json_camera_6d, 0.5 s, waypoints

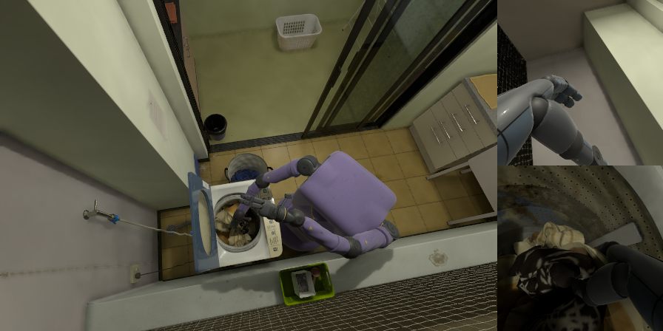R -82 423 1744, 8 1 100, -52 86 3, 3, tips 18 44 102, 26 63 106, 7 63 106. L 0 137 905, -88 -21 42, 37 22 90, 83, tips 17 11 104, 26 -92 106, 7 -92 106. Camera 2440, 1 -36 -93
{"right": {"position": [-0.082, 0.423, 1.744], "rotation": [0.853, 0.517, -0.076, -0.516, 0.856, 0.034], "gripper": 0.003, "thumb": [0.018, 0.044, 0.102], "index": [0.026, 0.063, 0.106], "middle": [0.007, 0.063, 0.106]}, "left": {"position": [0.000, 0.137, 0.905], "rotation": [0.278, -0.954, 0.114, 0.373, 0.216, 0.902], "gripper": 0.083, "thumb": [0.017, 0.011, 0.104], "index": [0.026, -0.092, 0.106], "middle": [0.007, -0.092, 0.106]}}

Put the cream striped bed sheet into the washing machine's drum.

{"right": {"position": [-0.062, 0.423, 1.777], "rotation": [0.788, 0.594, -0.160, -0.583, 0.804, 0.116], "gripper": 0.000, "thumb": [0.021, 0.066, 0.088], "index": [0.026, 0.042, 0.098], "middle": [0.007, 0.054, 0.103]}, "left": {"position": [0.000, 0.136, 0.904], "rotation": [0.278, -0.954, 0.114, 0.373, 0.217, 0.902], "gripper": 0.083, "thumb": [0.017, 0.012, 0.104], "index": [0.026, -0.092, 0.106], "middle": [0.007, -0.092, 0.106]}}
